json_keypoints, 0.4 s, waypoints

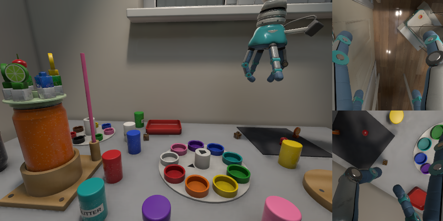R 286 -540 206, -1 -1 -100, 80 60 -1, 29, tips 0 -21 123, 91 0 113, 0 22 123, -93 0 111. L 388 266 340, 0 0 -100, 0 -100 0, 126, tips 0 73 123, 73 0 123, 0 -73 123, -73 0 123. Base. Head -42 16. Camera 146 -62 234, 71 -64 -28, -67 -74 0
{"right": {"points": [287.2, -538.3, 326.3, 266.3, -554.4, 206.7, 305.8, -524.7, 206.0], "thumb": [0.0, -21.3, 122.9], "index": [90.8, 0.0, 113.2], "middle": [0.0, 21.5, 122.7], "ring": [-93.0, 0.0, 111.4]}, "left": {"points": [388.8, 266.4, 460.3, 388.5, 193.2, 340.3, 388.5, 339.3, 340.2], "thumb": [0.0, 72.7, 123.1], "index": [72.8, 0.0, 123.1], "middle": [0.0, -72.8, 123.1], "ring": [-72.8, 0.0, 123.1]}, "base": [0.0, 0.0, 0.000], "head": [-0.732, 0.279]}

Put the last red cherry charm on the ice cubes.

{"right": {"points": [222.5, -599.5, 194.9, 202.9, -616.7, 75.2, 241.0, -585.1, 74.7], "thumb": [0.0, -21.4, 122.9], "index": [95.0, 0.0, 109.3], "middle": [0.0, 21.6, 122.7], "ring": [-95.5, 0.0, 108.9]}, "left": {"points": [388.7, 266.3, 460.3, 388.5, 193.2, 340.3, 388.5, 339.3, 340.2]}, "base": [0.1, 0.0, -0.001]}
